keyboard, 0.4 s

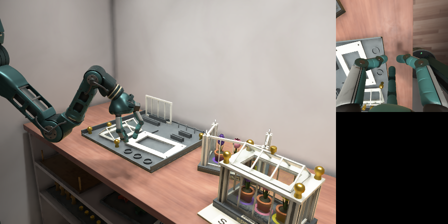R -133 427 915, 17 98 -8, -97 15 -21, 25, tips 0 -21 152, 18 10 152, -18 10 152. Base. Camera 573, 1 34 94, 100 -2 0

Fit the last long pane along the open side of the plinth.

> d16 r4 w96 i1 q7 l2 x1
